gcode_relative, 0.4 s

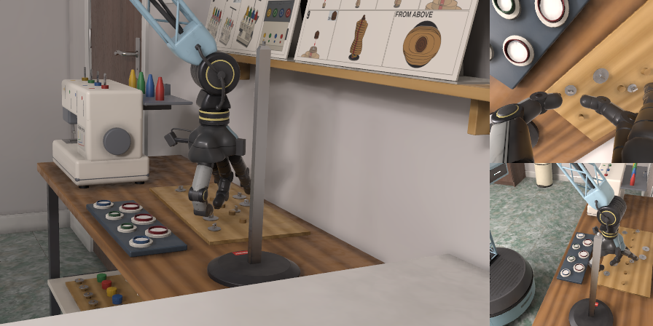R 852 -56 49, 3 5 -100, 63 78 5, 29, tips 0 -27 158, 30 124 157, 0 25 160, -30 125 157. Camera 507 -1286 418, 31 93 -21, 95 -31 4

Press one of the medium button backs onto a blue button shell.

G91 G1 X5.4 Y-2.5 Z-0.7 A-0.1 B0.0 C-1.0 S28.9
